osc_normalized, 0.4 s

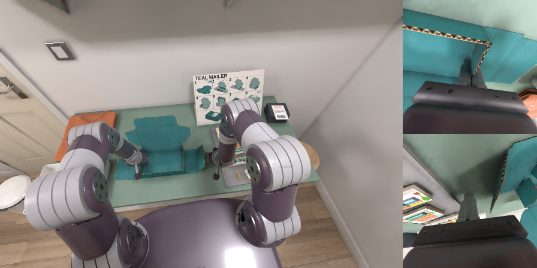R 420 -143 38, 52 9 -85, 6 99 14, 0. L 451 223 18, 23 -2 -97, 7 100 0, 6. Base. Head -10 54. Camera 12 -13 839, 57 -10 -81, -17 -98 0

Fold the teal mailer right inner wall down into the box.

[-0.006, 0.008, -0.092, 0.047, -0.002, 0.003, 1.00, 0.000, 0.000, 0.000, 0.000, 0.000, 0.000, 0.99, 0.000, 0.000, 0.000, 0.000, 0.000]
